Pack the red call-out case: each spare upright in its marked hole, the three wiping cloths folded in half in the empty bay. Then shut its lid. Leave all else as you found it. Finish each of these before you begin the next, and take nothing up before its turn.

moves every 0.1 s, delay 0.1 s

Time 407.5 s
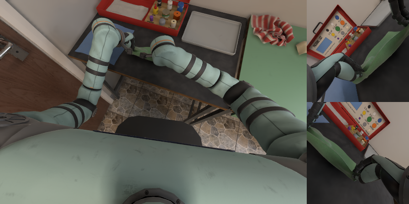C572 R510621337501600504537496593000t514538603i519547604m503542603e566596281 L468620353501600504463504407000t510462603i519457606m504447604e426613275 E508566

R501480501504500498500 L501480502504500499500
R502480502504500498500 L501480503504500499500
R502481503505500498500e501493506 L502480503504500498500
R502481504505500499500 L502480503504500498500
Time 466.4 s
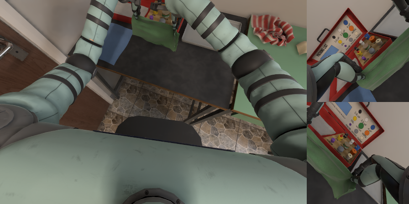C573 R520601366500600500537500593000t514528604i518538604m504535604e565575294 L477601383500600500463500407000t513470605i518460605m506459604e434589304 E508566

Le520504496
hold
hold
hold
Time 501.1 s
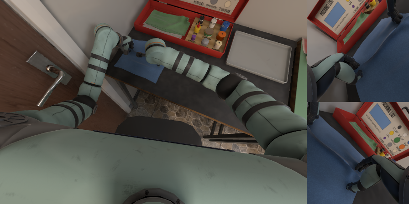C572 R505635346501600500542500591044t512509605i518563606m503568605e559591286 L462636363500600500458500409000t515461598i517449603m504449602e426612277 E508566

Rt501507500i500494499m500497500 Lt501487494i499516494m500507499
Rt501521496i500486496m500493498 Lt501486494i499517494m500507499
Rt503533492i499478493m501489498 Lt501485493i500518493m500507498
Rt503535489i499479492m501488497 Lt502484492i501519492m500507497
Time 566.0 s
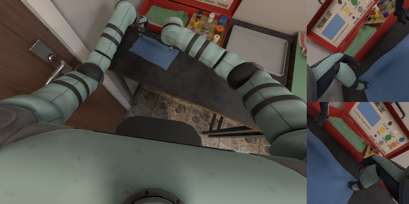C572 R521629363501600502548498588039t513515604i517565605m503567605e566583290 L482629387501600502452503412051t513492605i518429606m503429605e438595300 E508566

R498506497499505501500 L501506501498504501500
R500506498499503501500 L501506500499503501500
R500506499 L501505499
R500505498 L500505498
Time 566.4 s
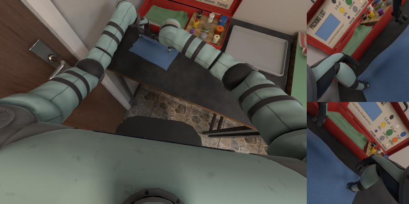C572 R521632363500600500553500585046t513510605i518568605m503569605e562584290 L483632388500600500447500415051t513492605i518429606m503429605e439592302 E508566

R500504498 L500504498
R500502499 L500502499
hold
hold
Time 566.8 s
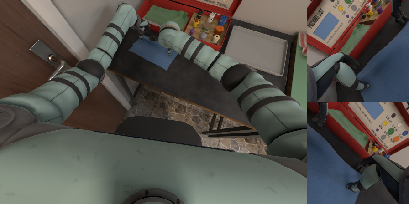C572 R520634362500600500553500585046t513510605i518568605m503569605e562585289 L482635388500600500447500415051t513492605i518429606m503429605e439592302 E508566

hold
hold
hold
L501498499
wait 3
R501499499 L500499499
R501500499
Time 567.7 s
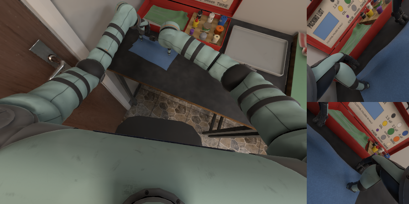C572 R520634362500600500553500585046t513510605i518568605m503569605e562585289 L483635388500600500447500415051t513492605i518429606m503429605e440592302 E508566

R500501498 L500500498
R500501498
R500501499 L500499499
R500502499 L500499499
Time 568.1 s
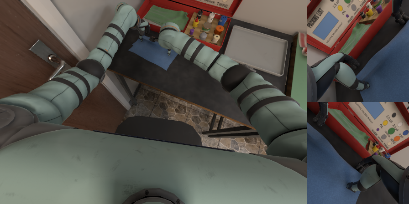C572 R521635362500600500553500585046t513510604i518568605m503569605e562585289 L483635388500600500447500415050t512492605i518429606m503429605e440592302 E508566

L500500499
L500501499
hold
hold
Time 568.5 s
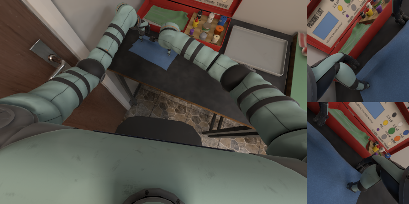C572 R520636363499600500553501585045t512510604i518568605m503569605e561585290 L483635388500600500447500415050t512492605i518429606m503429605e440592303 E508566

Rt500506500i500494500m500495500 Lt500495500i500505500m500505501
R502502500t500512500i500489500m500489500 L501500501t500489500i500511500m500511501
R502501501i500489500m500488500 L502500502t500488500i500511500m500512500
R503502502t501514498i500494499m500497499 L502501502t500488500i500508500
R503502503t503527493i500486496m500494498 L502501503t501502500i500506500m500506500
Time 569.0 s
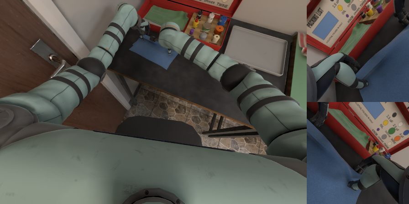C572 R521635364499600500553501585030t512516605i517558605m503558605e561585290 L483635389500600500447500415034t512487605i518440606m503440605e441591304 E508566

R504502503t504536486i499480492m500491496 L502501503t501492498i500506498m500503499
R503501502t503528488m500490497 L502501502t501499500i500502500m500502500
R502500501t502515493i500488496m500493498 L502500501t501486498i500507499m500503499
R503501501t501510496i501491497m500497500 L502500502t502474494i499513496m500507498
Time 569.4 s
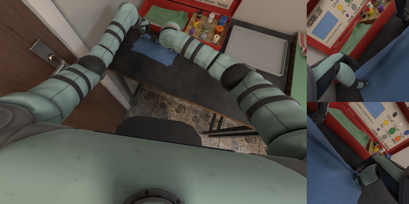C572 R521636364500600500553500585001t514537600i516549602m503551602e561585290 L484635390500600499447499415031t512488605i518445605m503444605e442590304 E508566

R503501502t501506499i500493499 L502500502t504464487i499520491m500511495
R503501502t500502500i500495499m500499500 L502500502t500501501i500493502m500497501
R503502501t499500501i500497500m500499501 L502499502t499506503i501494503m500497502
R503502501t499499502i500498500 L502500501t500500501i501500501m500499502
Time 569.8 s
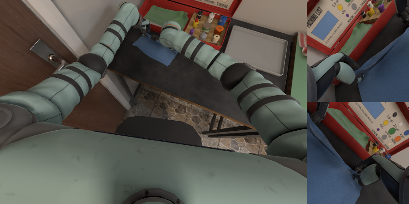C572 R522636365500600500553500585002t514535601i518549604m503551603e561584290 L485636391500600500447500415007t514470602i517451604m503449604e443588305 E508566

Rt499498502i500499500m500500501 L501501500
Rt499498501 Lt500498500
Rt499497501 Lt500500501i500501500
Rt499496501i500501500 Lt500501501i500499501
Lt500502501
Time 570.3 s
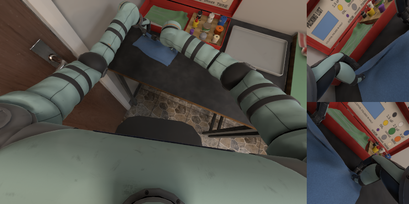C572 R522636366500600500553500585004t514533603i518548604m503551605e561584291 L485636392500600500447500415007t513471603i518453604m503450604e443588306 E508566

Ri500501501 L500502499
Rt499496502i500501501
Rt499497501 Lt500501500i500501500
R501502498t500506498i500494498m501497499 Lt500492498i500506498m500504499
R500502497t501516493i499487495m501493498 Lt502481492i499513494m500507497
R499502497t502525487i499481491m501490496 L499501498t503472486i499518491m501510496
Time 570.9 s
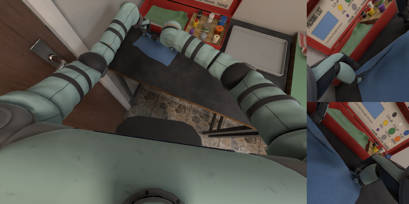C572 R522636366499600500553500585002t515534602i518547605m504550604e561584291 L485636392500600500447500415004t513470603i518455604m503452604e443588306 E508566

R499502497
R499501496m500491496
R499501495t503523487i501481491 L499500498i500517492m500507497
Rm500491496 Lt503474487m500508497
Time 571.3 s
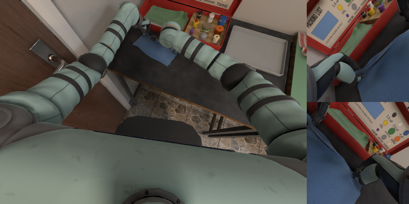C572 R521636364500600500553500585000t514537602i515547604m504547604e561585290 L485636391500600500447500415000t513468602i517456603m504455603e443588305 E508566

Rt503523487i501480490 Li500518491
Rm500491496 Lt504473486i500518491m500508496
Ri500479490 Li500519491
Rt502524487m500491496
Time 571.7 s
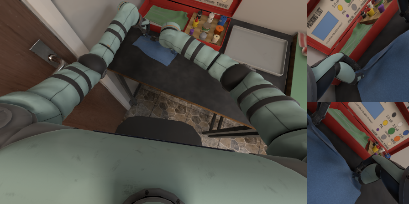C572 R521636364500600500553500585000t515537602i517547605m504547604e561585290 L484635391500600500447500415000t513468603i517456604m504456604e442589305 E508566

Lt504472486i499519490m500508496
Rt503524486m501490495 Li499519490m500509496
Rt503524486i499479489 Lt504471485
Li498520490
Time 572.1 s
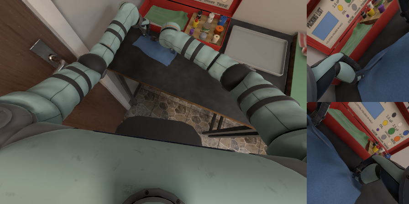C572 R521636364500600500553500585000t514537602i517547605m504547605e561585290 L484635391500600500447500415000t514468603i518456604m502457604e443588305 E508566

Lm502508496
Lt503471484i498521489
Lm502507496
L499501498m501508496
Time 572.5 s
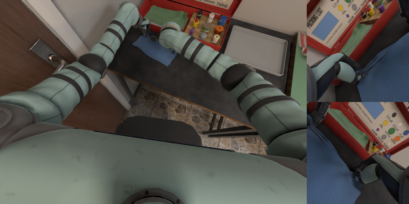C572 R521636364500600500553500585000t514537602i517546605m505547605e561585290 L485635391500600500447500415000t514467603i518456605m504458604e443588305 E508566

R500500499 L499500498
R500498499 L498498499
R500495499 L498495498
R501492499 L499492497
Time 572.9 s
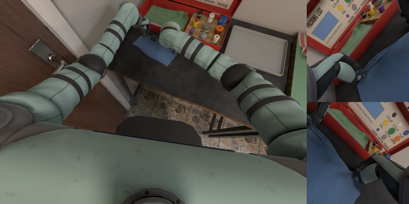C572 R521635364500600500553500585000t514537602i517546605m505547605e561585290 L484635391500600500447500415000t515467603i518456605m505458604e442589304 E508566

R501490498 L499489497
R500489498 L499488497
R500489499 L499490497
R501490499 L500490498
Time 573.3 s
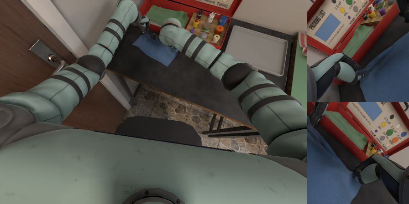C572 R521631364500600500553500585000t514537602i517547605m505547605e562584290 L484631390500600500447500415000t514467603i518456605m505458604e441589304 E508566

R501491499 L500491498
R500492499 L500491498
R500493499 L500493497
R501495499 L500495498
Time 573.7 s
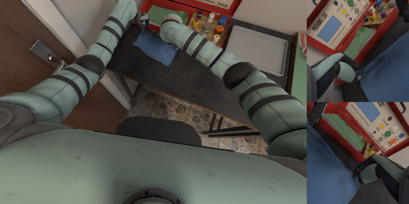C572 R521628364500600500553500585000t514537602i517547605m505547605e562584290 L484628390500600500447500415000t514467603i518456605m505458604e440589304 E508566

R501497499
L500498498
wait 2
R500497498 L500497498
R500495498501500499500 L500495497
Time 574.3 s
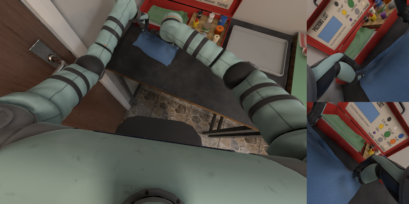C572 R522628364500600500553500585000t514537602i517547605m505547605e563583290 L483627389500600500447500415000t514467603i518456605m505458604e440590304 E508566

R500494497 L499493496501500499500
R500492496501500499500 L499492496502499499500
R500490496502499499500 L499490494502499499500
R500488495503499499500 L498487493502499499500
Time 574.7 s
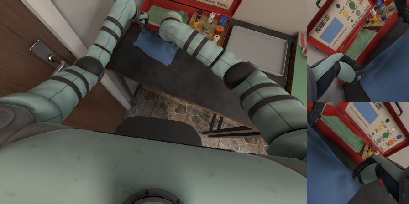C572 R521625363501600501553498585000t514537602i517547605m505547605e563584290 L483625389501600502447502415000t514467603i518456605m505458604e439591303 E508566

R500487494503499499500 L498486493502499499500
R500486494502499499500e505497501 L499485493502499499500
R499485495502499498500 L498484492503499498500
R499484494503498498500 L498484491503499498500
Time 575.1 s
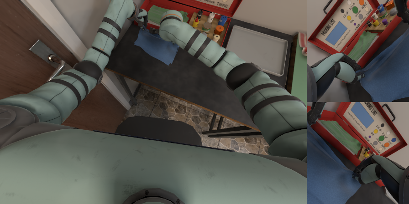C572 R521620362502600505552494585000t514537602i517546605m505547605e565584290 L483620386502600505448505414000t514467603i518456605m505458604e437594301 E508566

R500484493503498499500 L498483491503498499500
R500484493503499498500 L498483490503498499500
R500484493503499498500 L498484489503499498500
R499484493503499498500 L497485489503499498500
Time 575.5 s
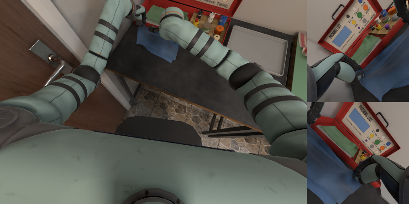C572 R521614359505599510549489586000t514537602i517546605m505547605e567584290 L481613383505599510451511414000t514467603i518456605m505458604e434597298 E508566

R499484493503499498500 L497485489503499498500
R499484492503498498500 L497485488503499498500
R499486489503498498500e503499500 L496487486503498499500
R497489487503499499500 L496489485503498499500
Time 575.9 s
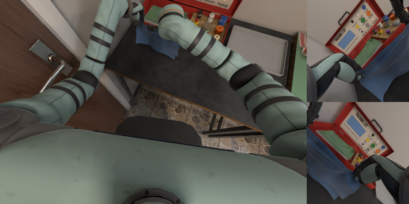C572 R521607357508599515547483587000t514537602i517546605m505547605e568584289 L480607378508599515453517414000t514467603i518456605m505458604e432599295 E508566

R496491486503499499500 L495491484503499498500
R495493485503499498500 L494494483502499498500
R495495484503498498500 L494496483502499498500
R495498484503498498500 L494498483503499499500
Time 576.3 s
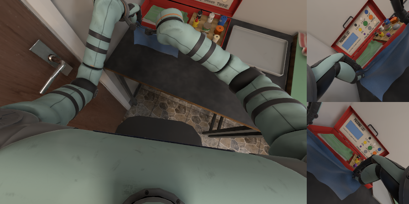C572 R519603351509598520545478587000t514537602i517546605m505547605e568587288 L478603372510598520456522413000t514467603i518456605m505458604e429604290 E508566

R495499485503499498500 L494498483503498499500
R495499486503499498500 L494498484502498499500
R495498487 L495499486502499499500
R496498488502499499500e498504497 L496499488502499499500
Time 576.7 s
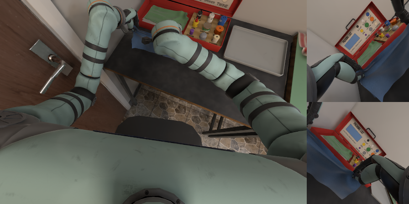C572 R517603345512596525542473587000t514537602i517546605m505547605e567591285 L475603365511596524458527413000t514467603i518456605m505458604e426608284 E508566

R497499490502499499500e500502498 L497499490502499499500
R498499492501500499500e499502498 L497499491
R498499494501500499500e499502499 L498498493501500499500
R499499495 L499499495
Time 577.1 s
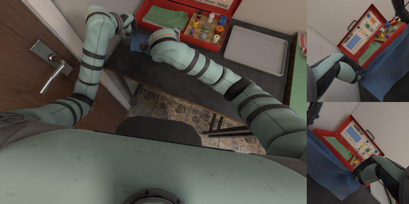C572 R515603341513595527541470586000t514537602i517546605m505547605e566593283 L473603361512595527460530414000t514467603i518456605m505458604e424611279 E508566

hold
hold
hold
hold
